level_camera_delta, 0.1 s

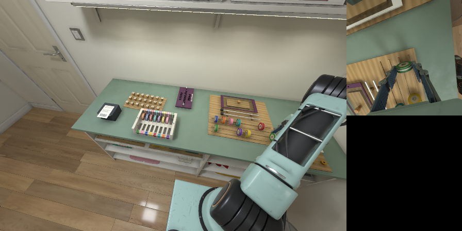R 654 698 397, 3 99 13, -21 13 -97, 51. Base. Camera 1563, 0 78 63, 100 0 0

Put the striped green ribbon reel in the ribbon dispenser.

R493457501500500500490 B500500500
